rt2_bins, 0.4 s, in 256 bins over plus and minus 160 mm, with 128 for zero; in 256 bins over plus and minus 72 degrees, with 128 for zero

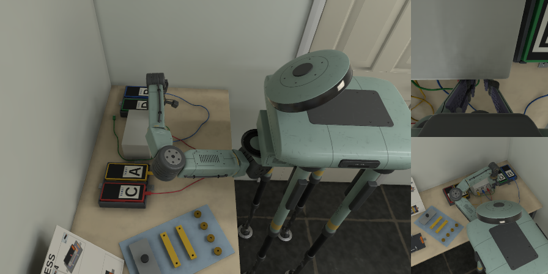R 614 -240 899, -1 -3 -100, 0 -100 3, 15. Base. Camera 469 761 1983, -4 -65 -76, -100 0 5

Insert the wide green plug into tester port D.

0 126 128 128 128 128 128 195 128 128 128
